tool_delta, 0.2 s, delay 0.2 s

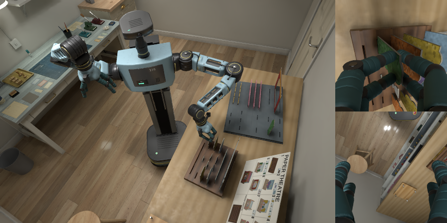R -383 593 601, 0 100 0, 100 0 8, 112, tips 19 -66 131, 19 66 131, -19 66 131, -19 -66 131. L 112 1027 571, 32 93 -18, 80 -37 -47, 0, tips 19 14 131, 19 0 126, -19 1 125, -19 15 132. Base. Camera 1162, -10 79 60, 99 13 0

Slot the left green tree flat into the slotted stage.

R500500500500500500500i500500500m500500500 L501497505499500500500t500495498i500505498m500506497r500494498 B500500500
